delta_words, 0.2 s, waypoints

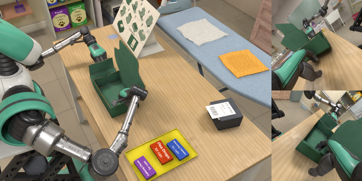R -72 981 859, 1 100 4, -47 -3 88, 74, tips 15 3 124, 24 91 125, 6 91 125, -10 41 66, -21 39 59. L -232 993 1163, 18 94 -28, -53 34 78, 38, tips 15 -27 124, 21 -80 125, 4 -80 125, -9 -29 71, -18 -33 63. Base. Camera 1026, -2 71 70, 100 3 0

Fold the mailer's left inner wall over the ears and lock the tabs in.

R down 9 tipnear 1 tipleft 1 close 1t500500500i500500500m500500500r500501505l500500500 L right 5 up 8 near 6 tipnear 6 tipright 3 close 1t500499500i500500500m500500500r500498497l499498496 B500500500
